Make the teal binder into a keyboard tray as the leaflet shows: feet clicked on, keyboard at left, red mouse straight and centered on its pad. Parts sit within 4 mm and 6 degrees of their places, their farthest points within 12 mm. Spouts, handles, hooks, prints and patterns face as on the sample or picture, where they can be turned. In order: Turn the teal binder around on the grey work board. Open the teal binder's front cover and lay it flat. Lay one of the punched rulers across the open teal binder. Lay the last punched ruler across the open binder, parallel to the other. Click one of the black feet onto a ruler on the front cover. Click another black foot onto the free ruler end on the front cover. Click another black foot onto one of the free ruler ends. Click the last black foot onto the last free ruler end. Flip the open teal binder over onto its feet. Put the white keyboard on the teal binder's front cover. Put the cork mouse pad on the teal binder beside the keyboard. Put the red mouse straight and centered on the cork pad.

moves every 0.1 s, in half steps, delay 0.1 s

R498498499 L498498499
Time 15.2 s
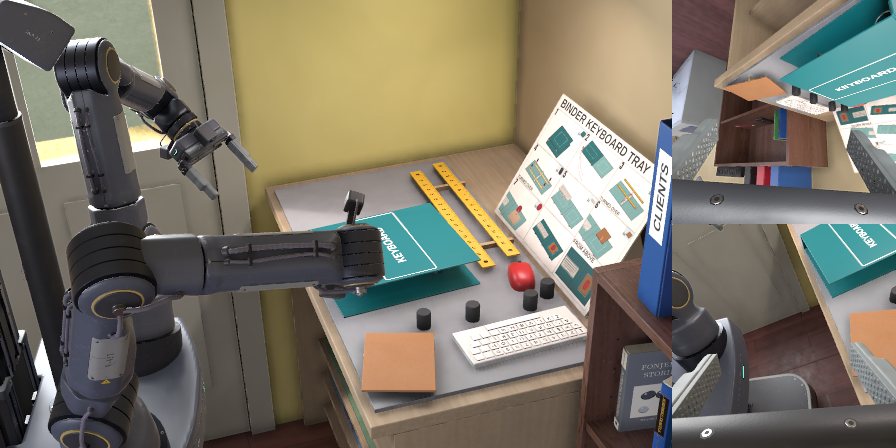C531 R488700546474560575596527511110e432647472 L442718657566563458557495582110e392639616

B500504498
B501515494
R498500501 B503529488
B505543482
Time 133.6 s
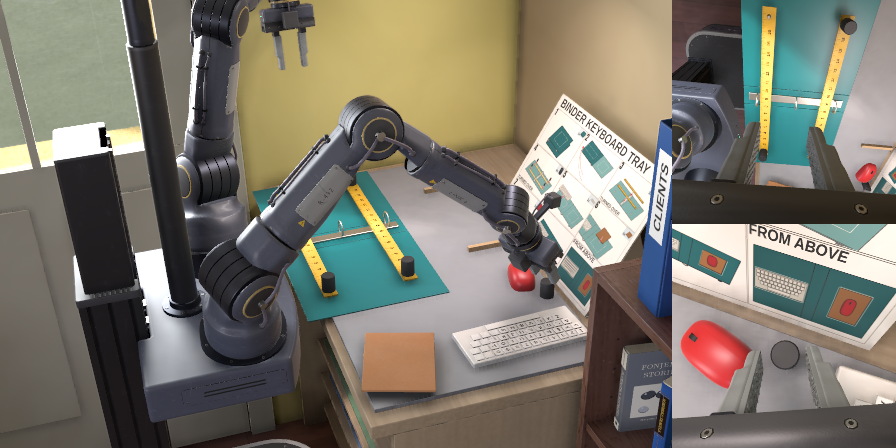C531 R593767633539586534565500424036e509666602 L469690736506597477596500528039e441639675

R507538506500498500500
R506530502
R503516503
R500506500
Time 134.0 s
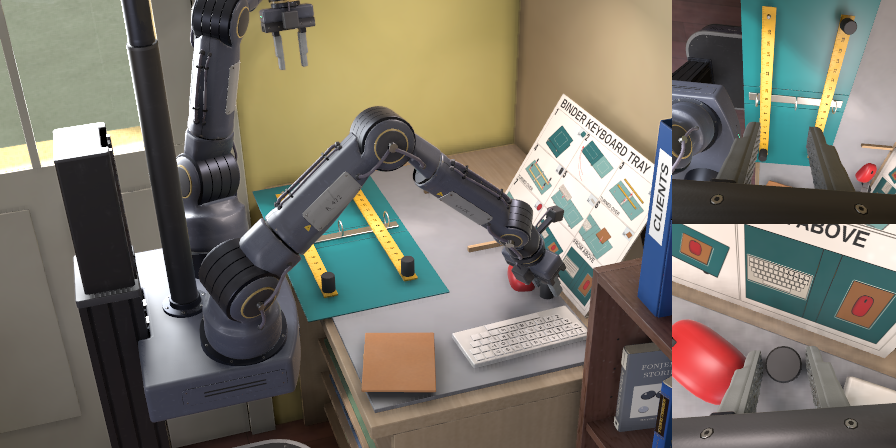C531 R595774634539586534566500425036e514672603 L469690736506597477596500528039e441639675

hold
R499498498
hold
R498498499500500500464
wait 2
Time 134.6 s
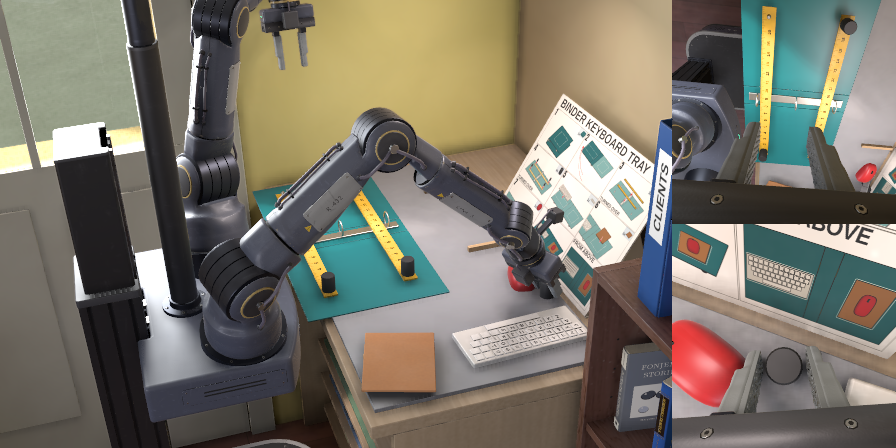C531 R595775635539586534566500425036e514673603 L469690736506597477596500528039e441639675

hold
hold
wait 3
R499488498
R498474499
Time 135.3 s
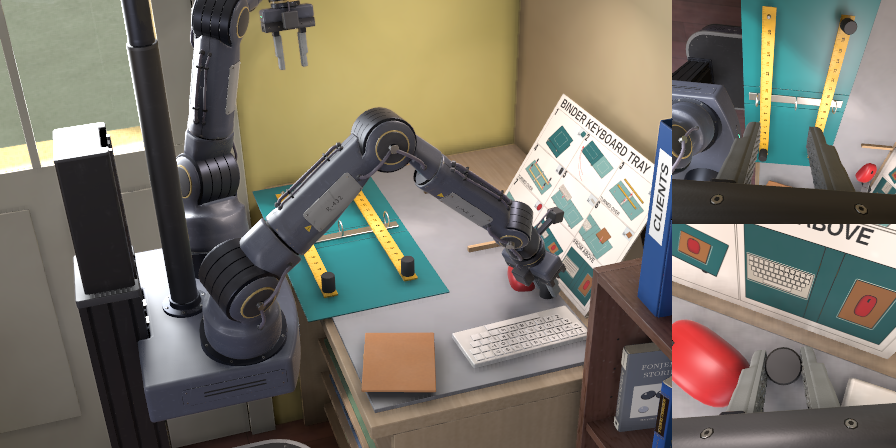C531 R595775635539586534566500425027e514673603 L469690736506597477596500528039e441639675

R498452501
R490436506500498500500
R465436524500490500500
R436450545500480500500
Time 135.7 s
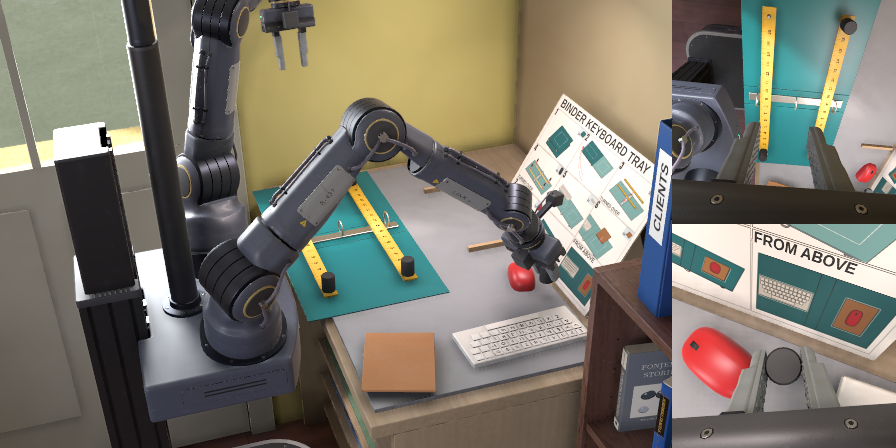C531 R595766635539586534566500425027e510668604 L469690736506597477596500528039e441639675

R418472561500474500500
R410490568500472500500
R407500571500468500500
R405500570500466500500
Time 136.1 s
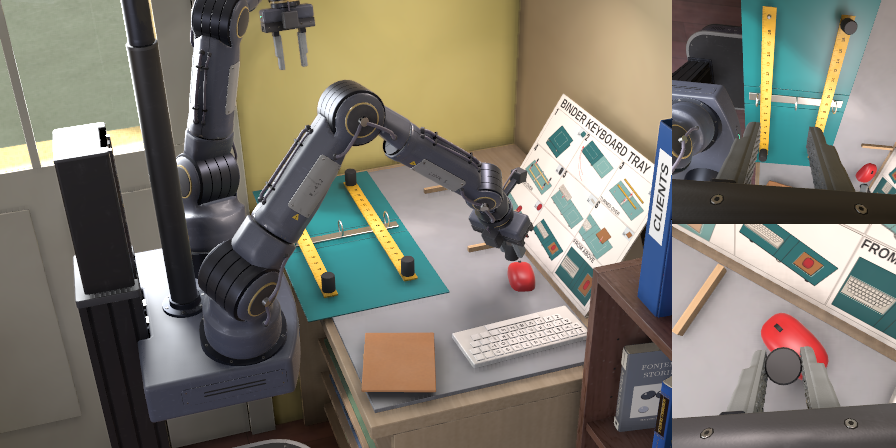C531 R577759649532586541580499439027e501660604 L469690736506597477596501528039e441639675

R406498568499468502500
R406498568499468502500
R405498570502466501500
R406500568502466501500
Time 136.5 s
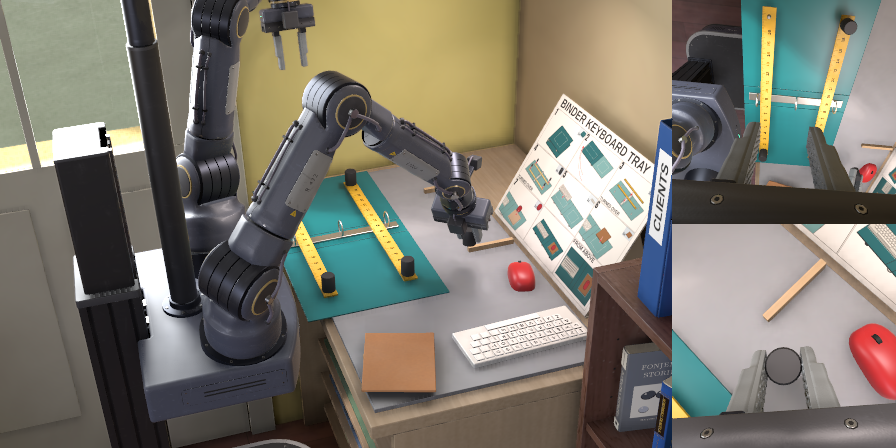C531 R559759663522586546591500458027e496657606 L469690736506597477596500528039e441639675

R406498568500466500500
R406498568500464500500
R408498567500466500500
R406500568502466501500
